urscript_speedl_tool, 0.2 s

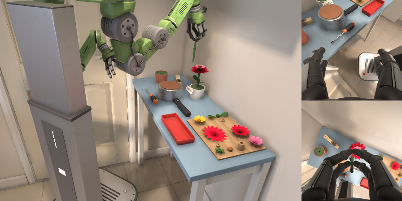R 266 280 1252, 25 94 21, 68 -1 -73, 0, tips 18 -4 146, 18 9 146, -18 11 147, -18 -11 147. L -180 495 1270, 58 73 -36, -50 -2 -86, 126, tips 18 74 147, 18 -74 147, -18 -74 147, -18 74 147. Base. Camera 644, 1 48 88, 100 -2 0

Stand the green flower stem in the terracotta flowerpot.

speedl(in_tool([0.014, -0.221, 0.075, 0.17, 0.01, -0.41]), a=5) # right
rq_move(255) # right
set_thumb([0.000, 0.000, 0.000]) # right
set_index([0.000, 0.008, 0.004]) # right
set_middle([0.000, 0.000, 0.000]) # right
set_ring([0.000, 0.000, 0.000]) # right
speedl(in_tool([0.000, -0.001, -0.003, 0.00, 0.00, 0.00]), a=5) # left
rq_move(0) # left
set_thumb([0.000, 0.000, 0.000]) # left
set_index([0.000, 0.000, 0.000]) # left
set_middle([0.000, 0.000, 0.000]) # left
set_ring([0.000, 0.000, 0.000]) # left
set_base([0.000, 0.000, 0.00])
